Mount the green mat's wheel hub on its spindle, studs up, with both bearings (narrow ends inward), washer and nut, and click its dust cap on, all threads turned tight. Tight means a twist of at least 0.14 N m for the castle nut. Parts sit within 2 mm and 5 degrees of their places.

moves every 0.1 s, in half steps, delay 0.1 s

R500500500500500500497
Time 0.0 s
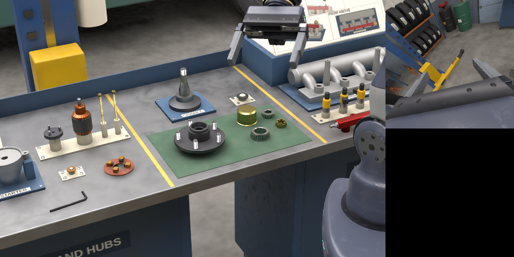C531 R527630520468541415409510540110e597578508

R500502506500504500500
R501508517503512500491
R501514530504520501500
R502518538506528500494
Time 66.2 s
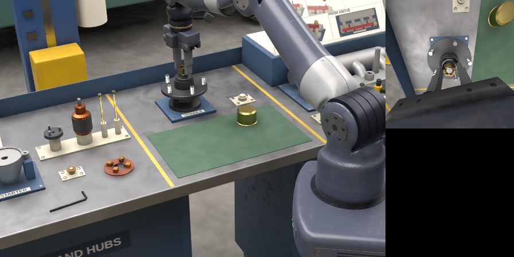C531 R486702666500600500583500444036e532622598

R501498498500402500481
R501498498500442500500
R501500498500490500500
R503500497500544500500
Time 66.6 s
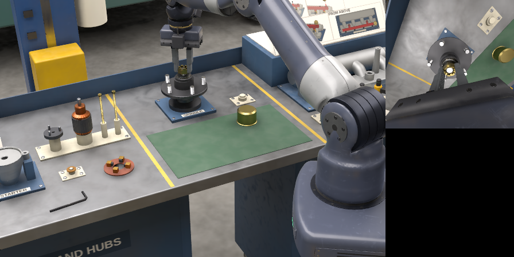C531 R486702666500600500595500470026e532622598

R503500497500584500500
R503500497500600500500
R503500497500608500500
R503500497500606500500
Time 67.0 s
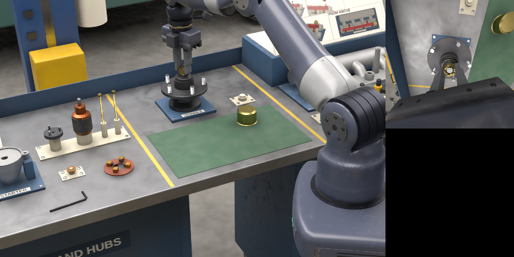C531 R486702666500600500548500412026e532622598

R503500497500606500500
R503500497500606500500
R503500497500606500500
R503500497500606500500
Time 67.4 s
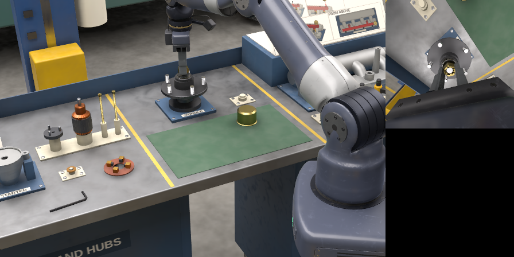C531 R486702666500600500481500402026e532623598

R503500497500608500500
R503500497500604500500
R503500497500608500500
R503500497500608500500
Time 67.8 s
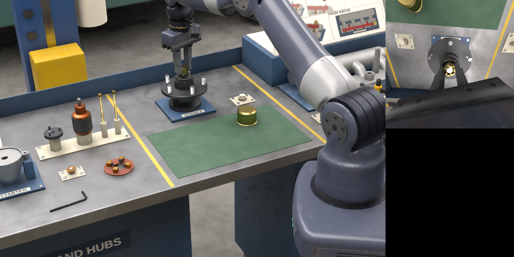C531 R486702666500600500411500455026e532623598

R503500497500606500500
R503500497500606500500
R503500497500606500500
R503500497500606500500
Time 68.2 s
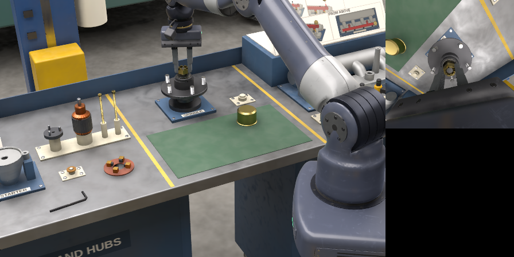C531 R486702666500600499405500532026e532623598

R503500497500608500500
R501500496500608500500
R501500496500608500500
R501500496500606500500
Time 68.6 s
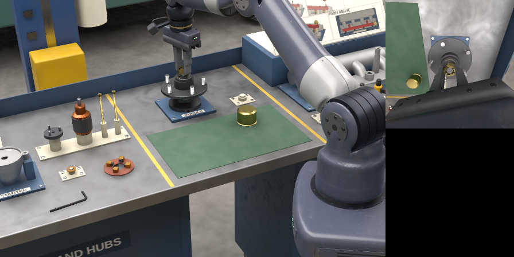C531 R486702666500600499450500587026e532623598

R503500497500604500500
R503500497500608500500
R503500497500606500500
R503500497500604500500
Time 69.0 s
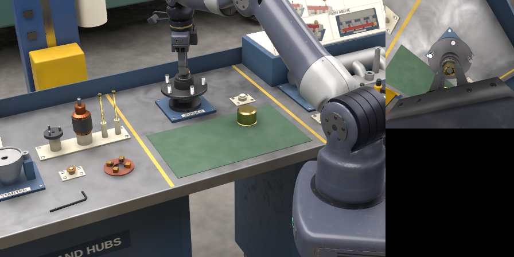C531 R486703666500600499537501593026e532623598

R503500497500600500500
R503500497501562498500
R503500497501522498500
hold
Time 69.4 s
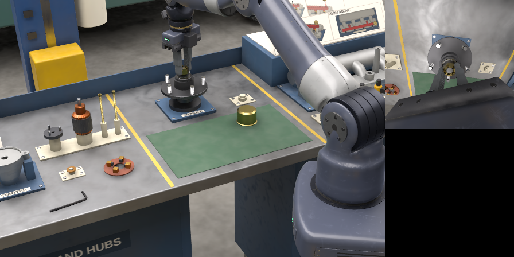C531 R486703666500600500569500573026e532622598

hold
R503498497500496500510
R503498497500488500500
R501498498501452498500
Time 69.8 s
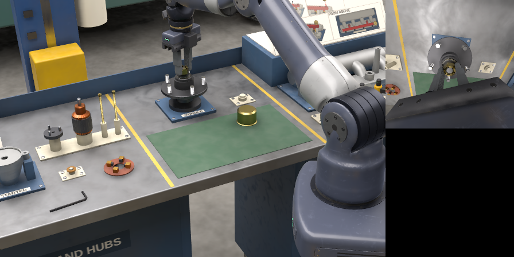C531 R486703665500600499566501575036e533622598

R500498500501414498500
R501498498500398500500
R501498498500396500500
R501498498500396500500
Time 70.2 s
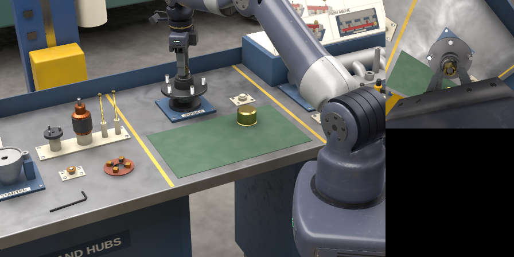C531 R486703666500600500491500600036e532622598

R501498498500394500500
R501498498500394500500
R501498498500392500500
R501498498500394500500
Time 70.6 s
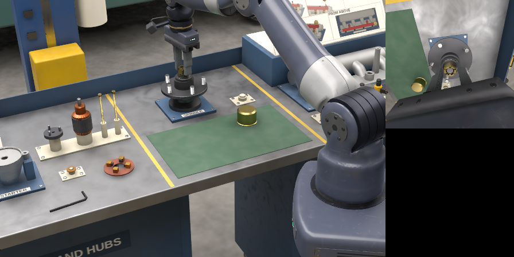C531 R486703666500600500428500570036e532622597

R501498498500394500500
R501498498498394499500
R501498498498394499500
R501500498500394500500
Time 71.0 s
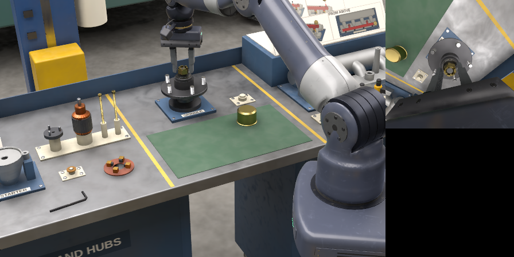C531 R486703666500600499401500487036e532623598

R503500497500392500500
R503498497500394500500
R501498498500396500500
R501498498500394500500
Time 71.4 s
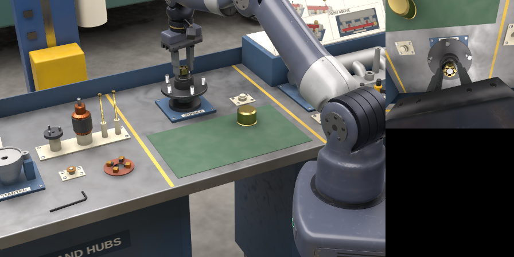C531 R486703666500600500441500419036e532622598

R501498498500394500500
R501498498500396500500
R501498498500394500500
R501498498500394500500
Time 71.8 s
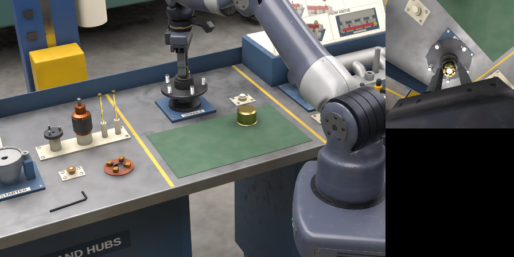C531 R486703666500600499507499400036e532622598

R501498498500394500500
R501498498500396500500
R501498498501394498500
R501498498500394500500
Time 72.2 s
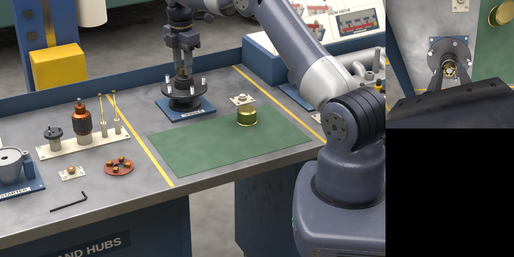C531 R486703666500600500576500435036e532623598

R501498498500400500481
R501500498500442500500
R501498498502490501500
R503498497502542501500
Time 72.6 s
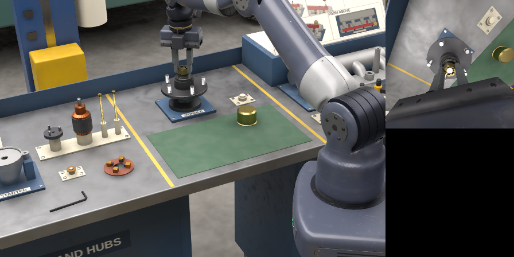C531 R486703666500600500597500475027e532622598

R503498497500584500500
R503498497500604500500
R503498497500608500500
R503498497500606500500
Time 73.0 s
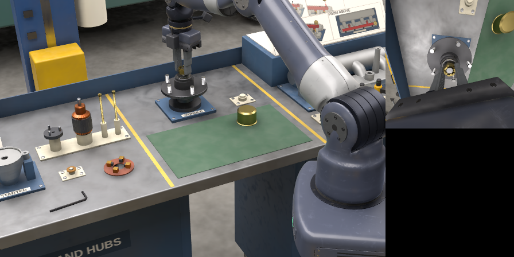C531 R486703666500600500557500418026e532622598

R503498497500606500500
R503498497500606500500
R503498497500608500500
R503498497502608501500
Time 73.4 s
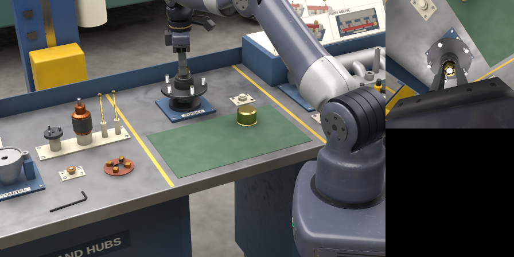C531 R486703666500600500471500404026e532623598

R503498497502604501500
R503498497500608500500
R503498497500606500500
R503498497500606500500
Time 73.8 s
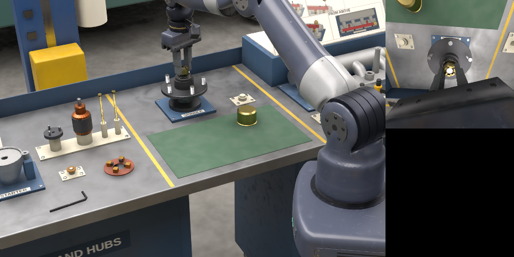C531 R486703666500600500415500447026e532623598

R503498497500604500500
R503498497502604501500
R503498497502608501500
R501498496500606500500
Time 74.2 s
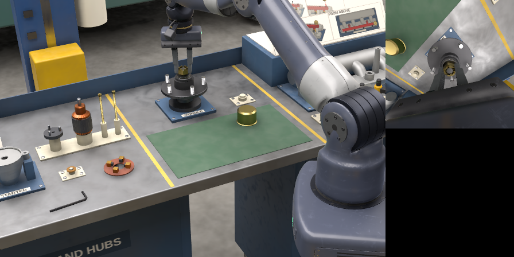C531 R486703666500600500403500524026e532623598

R501498496500604500500
R501498496502606501500
R501498496502606501500
R501498496500608500500
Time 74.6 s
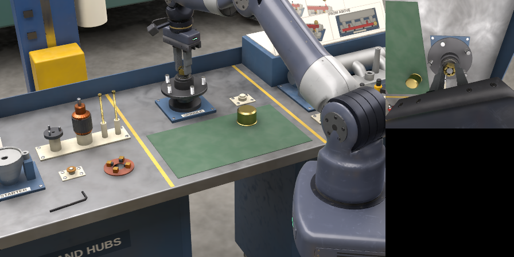C531 R486703666500600500459500591026e532623598

R501498496502604501500
R501498496502606501500
R501498496500608500500
R503498497500606500500
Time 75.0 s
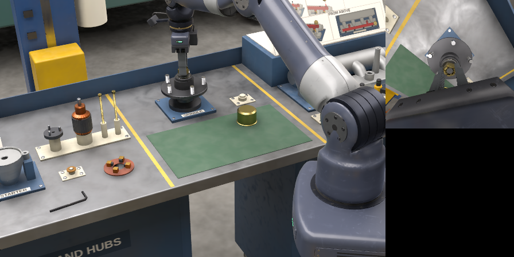C531 R486703666500600500537500593026e532623598

R503498497502600501500
R501498498502562501500
R501498498500520500500
R501498498500504500500
